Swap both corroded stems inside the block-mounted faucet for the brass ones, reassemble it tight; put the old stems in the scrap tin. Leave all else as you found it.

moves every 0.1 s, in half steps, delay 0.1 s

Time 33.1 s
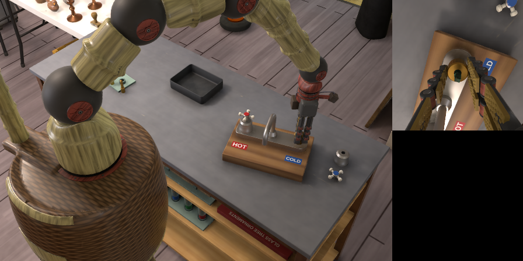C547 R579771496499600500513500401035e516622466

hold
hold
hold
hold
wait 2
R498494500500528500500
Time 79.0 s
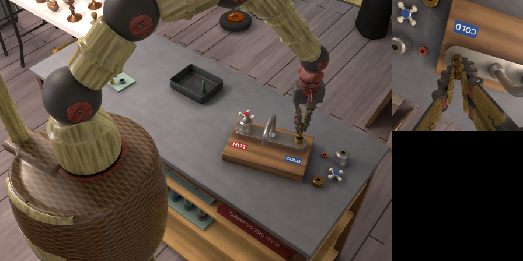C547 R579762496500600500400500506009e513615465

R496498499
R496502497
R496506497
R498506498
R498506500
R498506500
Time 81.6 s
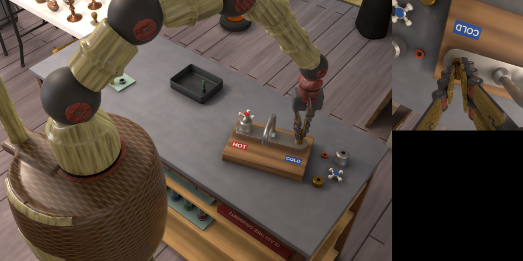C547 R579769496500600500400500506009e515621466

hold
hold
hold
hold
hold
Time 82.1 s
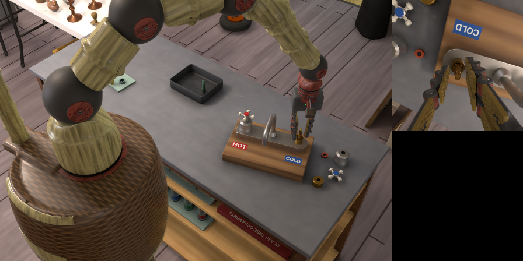C547 R579769496500600500400500506028e515620465

hold
R498474500
R498450498
R502428498500496500500
R511426496500490502510
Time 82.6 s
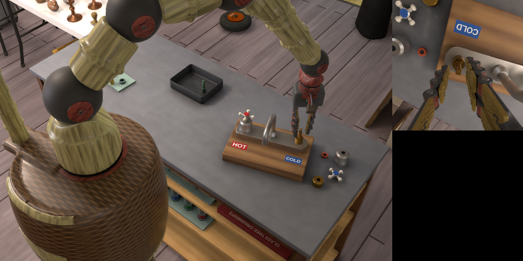C547 R579761496500600500400500505028e513615464

R554446492500474500500
R593482485500454500500
R604540483498438500500
R587586489500430500500
R554614492500432500500
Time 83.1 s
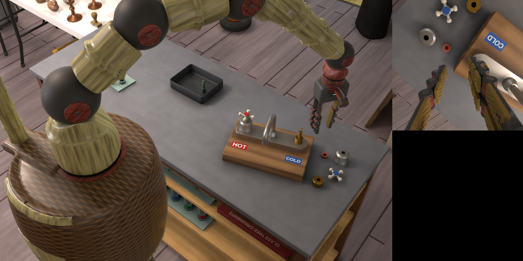C547 R599763493499600500406499465038e522628462

R527616494500438498500
R507594497501456496500
R498564498501474494500
R500528500
R498508500500496498500
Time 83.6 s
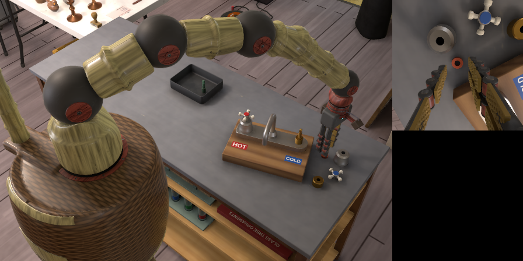C547 R603784492500600500423500436038e526647462

R498498500
hold
hold
R496512499
R496528499
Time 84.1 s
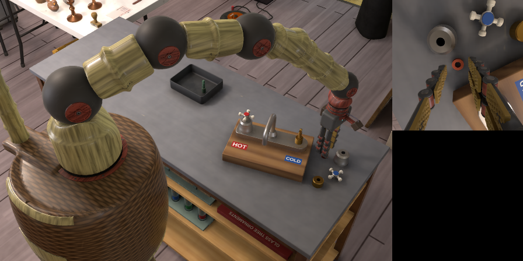C547 R603785492500600500424500435038e527649462

R494536497
R498526500500500498479
R496512499
R496504499
hold
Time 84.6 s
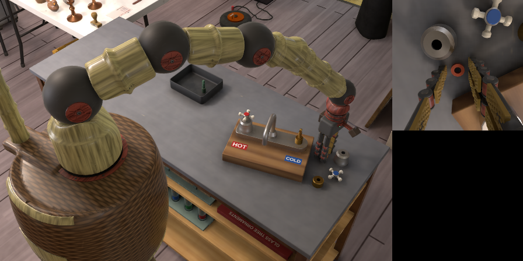C547 R603792492500600500424500435037e527654462

hold
hold
hold
hold
R496494499500500500494
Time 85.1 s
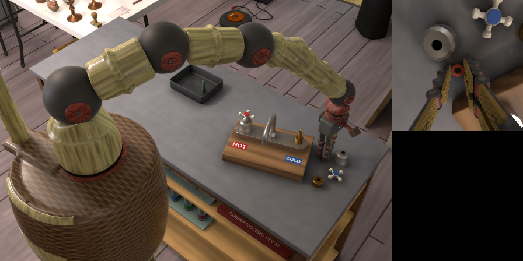C547 R603792492500600500424500435022e527655462

R496484499500502500500
R496468499500508500500
R494440499500518500500
R488412498500528500500
R484388502500540500500
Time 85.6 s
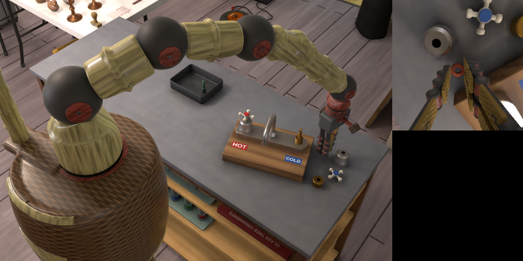C547 R602782492501600500417501445022e526644462

R473380502500552502500
R457386506500558502500
R440396509500558502500
R419424512500554502500
R407462515500548502500
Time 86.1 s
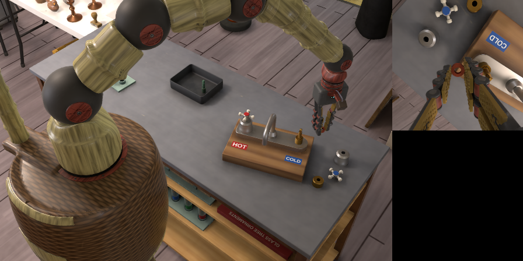C547 R593758494501600500401501484022e519622462

R415500512500536502500
R444522508500522502500
R473524502502512502500
hold
hold
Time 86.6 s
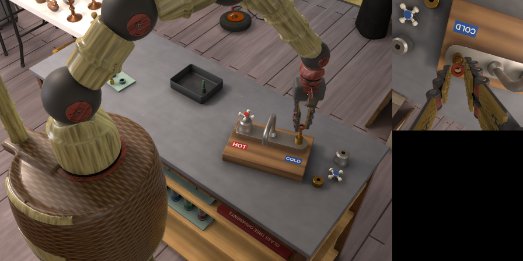C547 R579760496500600500400500508022e513614464

hold
hold
hold
hold
R498500500500496500500
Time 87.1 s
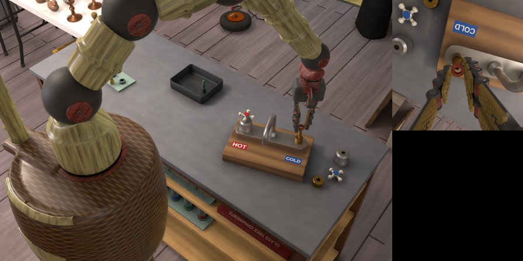C547 R579759496500600500400500508022e513613464

R498504500500492500500
R498506500500484500500
R498506500500472500500
R496508499498464500500
R496508499498460498500
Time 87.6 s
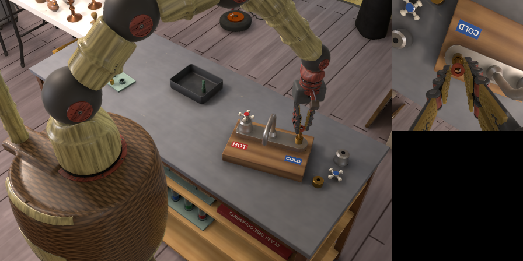C547 R579762496500600500401500489022e513615465

R496508499500460498500
R496510499500460500500
R496512499500462500500
R496512499500462500500
R496510499500462500500
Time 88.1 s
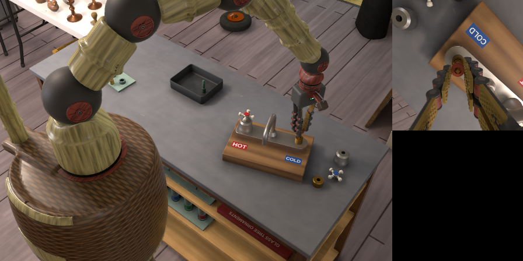C547 R579764496500600500410500456022e514617465

R496510499500460500500
R496510499500462500500
R496512499500464500500
R496512499500464500500
R496512497500464500500
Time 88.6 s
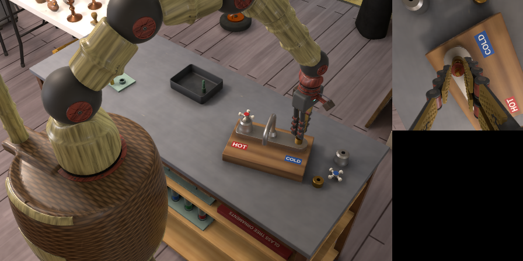C547 R579767496500600500429499429022e515620466

R496510497500464498500
R494510497500464498500
R494510497500464500500
R494512497500464500500
R496512497500466500500
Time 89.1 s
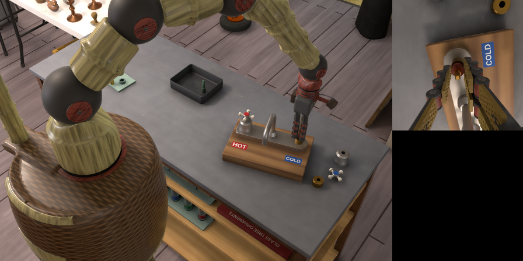C547 R579770496500600500455500411022e515621466

R494512497500466500500
R494508497500472500500
hold
hold
hold
